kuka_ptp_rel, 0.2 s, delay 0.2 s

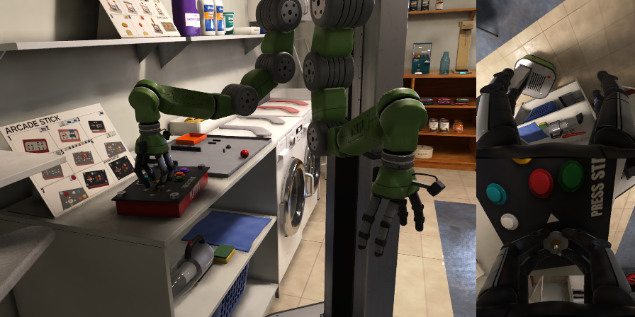R joints -18 6 40 58 130 133 5, 529 -56 81, 0 -1 -100, -80 60 -1, 16, tips 19 -16 146, 18 17 145, -18 17 146, -18 -16 145. L joints 89 -21 13 125 106 164 -141, 86 439 75, 0 0 -100, 92 39 0, 126, tips 18 74 147, 18 -74 147, -18 -74 147, -18 74 147. Torso joints 817. Base. Camera 568 1068 477, -24 -93 -29, -96 27 -5

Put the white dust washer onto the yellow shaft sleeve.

R: PTP_REL {A1 -0.01, A2 0.26, A3 -0.93, A4 -0.01, A5 0.77, A6 -1.15, A7 0.77}
R: GRIP(1.8)
L: PTP_REL {A1 -0.07, A2 -0.02, A3 -0.02, A4 0.05, A5 -0.01, A6 0.00, A7 0.06}
